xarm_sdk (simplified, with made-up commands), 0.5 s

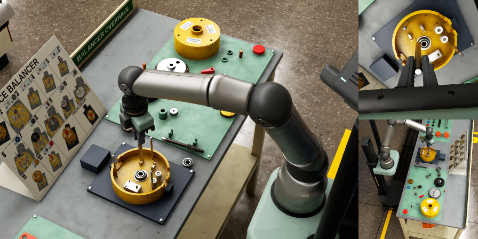R 492 142 1110, 0 0 -100, -84 53 0, 12. Camera -28 951 2236, 29 -60 -74, -91 -42 -1
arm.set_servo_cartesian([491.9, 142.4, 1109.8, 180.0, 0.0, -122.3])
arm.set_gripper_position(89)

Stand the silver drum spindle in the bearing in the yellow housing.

arm.set_servo_cartesian([486.4, 164.6, 1089.2, 179.9, 0.1, -122.4])
arm.set_gripper_position(3)
